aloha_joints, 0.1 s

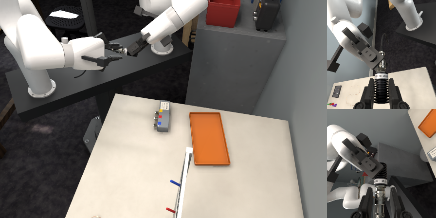R joints 24 -26 -13 146 77 69 -45, 383 -63 284, 0 96 -28, 30 -26 -92, 30. L joints 14 -14 6 127 65 69 -155, 407 7 291, -13 -84 -53, -58 50 -65, 24. Camera 1081 -305 856, -53 35 -77, 51 86 4
[0.238, -0.245, 0.109, 2.222, 1.128, 1.210, -2.704, 0.27, 0.420, -0.448, -0.222, 2.544, 1.345, 1.196, -0.777, 0.34]

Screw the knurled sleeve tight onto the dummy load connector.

[0.238, -0.247, 0.109, 2.224, 1.130, 1.210, -2.704, 0.00, 0.384, -0.626, 0.012, 2.553, 1.099, 0.886, -0.780, 0.34]
